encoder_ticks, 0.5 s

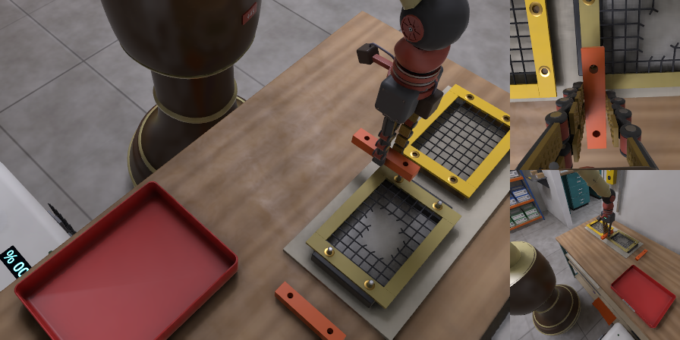R joints 23 35 27 76 0 42 -11, 642 -254 890, 1 -1 -100, -19 -98 0, 23. Torso joints 260. Base. Camera 720 -803 1580, -29 47 -83, 85 53 0
2304,2441,2351,2914,2046,2523,1920,23,260,0,0,2048

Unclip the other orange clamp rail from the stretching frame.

2331,2334,2434,3069,2044,2399,1896,0,260,0,0,2048
